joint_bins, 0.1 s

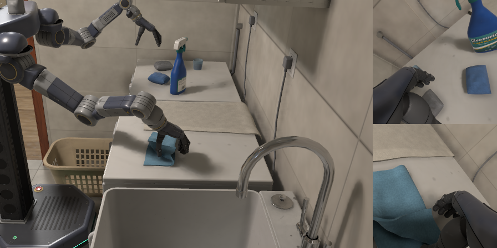R joints 11 64 34 54 1 -93 -60, 640 -369 28, -1 -1 -100, 89 46 -1, 68, tips 15 5 124, 21 88 126, 4 88 126, -12 89 122, -27 90 109. L joints 68 77 -46 83 65 -93 1, 515 446 178, 0 0 -100, -100 0 0, 96, tips 15 12 123, 21 -106 124, 4 -106 125, -13 -107 122, -28 -104 102. Torso joints 499. Camera 620 -1495 744, 6 88 -47, 100 -4 5

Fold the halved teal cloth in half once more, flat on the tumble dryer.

128 126 129 130 129 128 127 168 128 128 128 128 128 128 128 128 128 128 128 128 128 128 128 128 128 128 128 128 128 128 255 128 128 128 128 128 128 128 128 128 128 128 128 128 128 128 128
